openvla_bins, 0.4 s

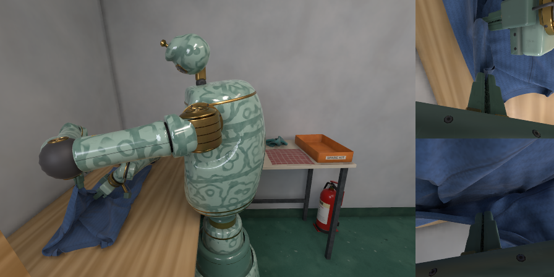R -493 255 877, -76 59 26, -8 32 -94, 1. L -498 179 764, -15 91 39, 89 29 -35, 4. Base. Camera 1357, -4 -95 -31

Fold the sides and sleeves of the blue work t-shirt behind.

135 120 138 127 86 109 0 139 135 129 147 133 124 12 128 128 128
